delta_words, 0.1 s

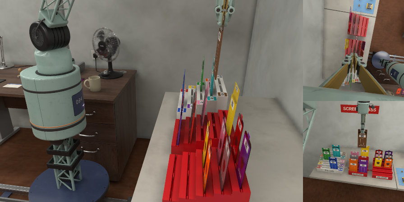R 216 77 788, -3 100 0, -99 -3 17, 1. Base. Camera 535, 0 40 91, 100 0 0

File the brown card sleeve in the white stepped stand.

R right 19 up 18 away 50 tipaway 0 close 1 B500500500
